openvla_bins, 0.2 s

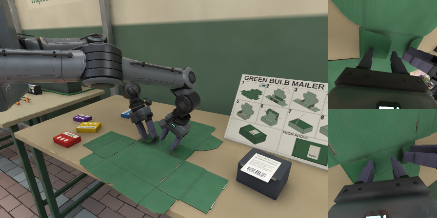R 18 134 805, -31 76 57, -74 -57 37, 50. L -65 115 866, 36 93 9, 71 -21 -67, 50. Base. Camera 458, -3 -93 -37

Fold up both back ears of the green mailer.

129 122 125 127 129 127 137 127 122 127 130 127 130 136 128 128 128
